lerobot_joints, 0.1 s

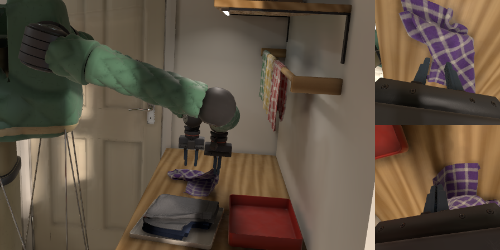R joints 75 20 -103 93 74 -73 3, 723 61 911, 0 0 -100, -96 27 0, 2. L joints 65 50 -94 113 65 -75 -39, 641 206 900, 0 0 -100, 96 -27 0, 33. Torso joints 872. Base. Camera 250 -1641 1529, 19 95 -23, 98 -18 5
{"right_j1.pos": 75.4, "right_j2.pos": 20.2, "right_j3.pos": -103.2, "right_j4.pos": 93.3, "right_j5.pos": 74.3, "right_j6.pos": -72.9, "right_j7.pos": 2.7, "right_grip.pos": 2, "left_j1.pos": 64.9, "left_j2.pos": 49.7, "left_j3.pos": -94.4, "left_j4.pos": 112.6, "left_j5.pos": 64.8, "left_j6.pos": -74.8, "left_j7.pos": -38.8, "left_grip.pos": 30, "t1.pos": 872.1, "forward.pos": 0.0, "left.pos": 0.0, "turn_left.pos": 0.0}

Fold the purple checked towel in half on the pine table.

{"right_j1.pos": 74.7, "right_j2.pos": 20.0, "right_j3.pos": -102.8, "right_j4.pos": 89.3, "right_j5.pos": 74.6, "right_j6.pos": -72.1, "right_j7.pos": -0.9, "right_grip.pos": 0, "left_j1.pos": 64.0, "left_j2.pos": 47.5, "left_j3.pos": -94.5, "left_j4.pos": 112.9, "left_j5.pos": 63.5, "left_j6.pos": -75.4, "left_j7.pos": -36.1, "left_grip.pos": 30, "t1.pos": 872.1, "forward.pos": 0.0, "left.pos": 0.0, "turn_left.pos": 0.0}
